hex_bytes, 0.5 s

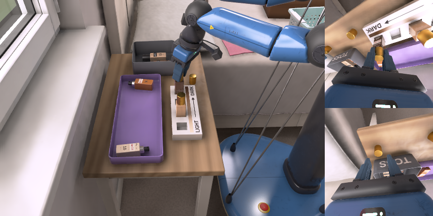R 85 557 998, -26 97 -1, 2 -1 -100, 46. L 45 528 741, -20 97 14, -56 0 -83, 25. Base. Camera 626, -2 67 74, 100 2 0

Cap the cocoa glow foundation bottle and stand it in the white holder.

800800800800800800826815801859800800800944800800800
